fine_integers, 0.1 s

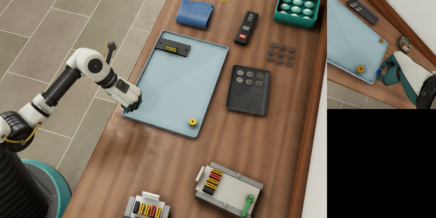R 501 -342 65, 0 0 -100, 41 -91 0, 5, tips 15 32 124, 16 59 125, 7 44 66, -10 41 58, -21 40 52. Base. Camera 41 -933 1192, 39 38 -84, 69 -72 0
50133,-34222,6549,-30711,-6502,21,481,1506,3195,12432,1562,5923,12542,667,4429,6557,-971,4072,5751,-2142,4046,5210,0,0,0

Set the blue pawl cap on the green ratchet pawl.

50083,-34165,8069,-30704,-6494,58,0,1591,4557,12030,1762,4549,12065,667,4429,6257,-978,4088,5717,-2120,4080,5123,4,1,-1
